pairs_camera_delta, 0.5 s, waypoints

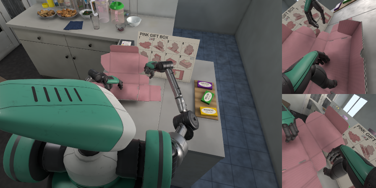R 52 -131 1129, -12 52 84, -48 -78 41, 30, tips 15 24 124, 21 70 126, 4 69 125, -12 70 122, -28 72 109. L -174 -24 1134, -2 63 78, -80 45 -39, 70, tips 15 -4 124, 21 -89 125, 4 -89 125, -13 -90 122, -28 -92 108. Base. Camera 1672, 2 -64 -76

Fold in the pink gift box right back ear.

R: position x=+11 y=+15 z=+59 rotation rx=+0.9 ry=+0.6 rz=+0.4 grip=+1 thumb thumb_x=+0 thumb_y=+0 thumb_z=+0 index index_x=+0 index_y=+0 index_z=+0 middle middle_x=+0 middle_y=+0 middle_z=+0 little little_x=+0 little_y=+0 little_z=+0 | L: position x=-1 y=+5 z=+6 rotation rx=-0.1 ry=+0.0 rz=-0.4 thumb thumb_x=+3 thumb_y=-1 thumb_z=+0 index index_x=+0 index_y=+1 index_z=+0 middle middle_x=+0 middle_y=-2 middle_z=+0 ring ring_x=+0 ring_y=+0 ring_z=+0 little little_x=+0 little_y=+0 little_z=+0 | base forward=+0 left=+0 turn_left=+0.1
